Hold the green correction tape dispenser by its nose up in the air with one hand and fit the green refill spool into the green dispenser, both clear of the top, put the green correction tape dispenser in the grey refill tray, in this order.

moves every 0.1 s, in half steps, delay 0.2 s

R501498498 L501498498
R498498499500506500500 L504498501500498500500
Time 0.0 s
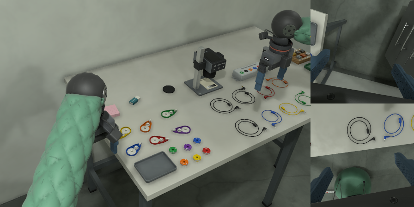C538 R604662490500600500581500558110e727625464 L465665401500600500419500442110e461638277

R494502500500516500500 L507502504498494499500
R482508504500532500500 L516508510495490497500
R471514509500552500460 L524512519493484494460
R462520513500570500460 L534518528492478492460
R455524513500582500467 L539522533490472491460e511508554
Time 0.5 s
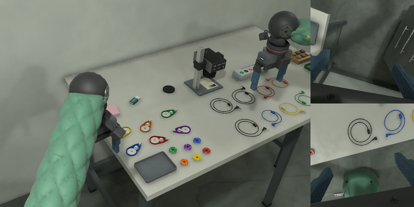C538 R601664490500600500590500543100e725625464 L467667403502600497422500437100e461639279

R453524515502590501500e441506511 L541522533490470489476e510486558
R453524515502592501500e439506511 L541520533490470489500e511490554
R453522513502590501500e438512509 L543520534492470490500e514512555
R451526514500590500500e436516508 L543522534493472488500e515524554
R451526514500590500500e436514506 L542522536493472486500e515524552
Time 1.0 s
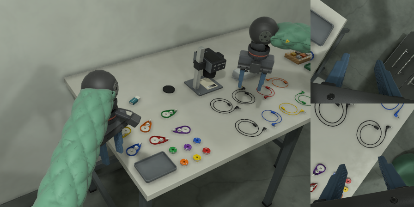C538 R588671495500600500593500464056e713626467 L478673412513599490442499419046e463638291

R453524515502590501500 L540522537495470486500
R451522514502590501500 L542522538495470486500
R453524515502592501500 L542522536495470486500
R453526515502590501500 L542522536495472486500
R453526515502590501500 L542522538497472487500
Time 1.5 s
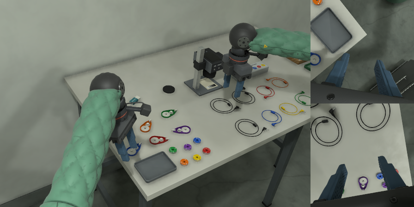C538 R576678499501600499542499409056e699629468 L488680422527596490464500407046e466643301

R453524515502590501500 L542520538498470485500
R451524514502592501500e429514496 L543522540500470485500e517528538
R449524513502590501500e425512495 L543522540500470485500
R451524514502590501500 L541520540500470485500
R453526515499590502500 L539522539502470486500e520550528
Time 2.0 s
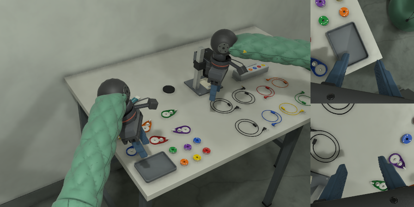C538 R561687504501600500451500413056e685632468 L500687434543590497494500400046e469650309

R453526515499592502500 L541522540504470485500e520554526
R453526515502590501500 L541522540504470485500
R451524514502590499500 L541520542504470486500
R451524514502592501500 L541520542504470486500
R452524516502590501500 L539520541506472485500
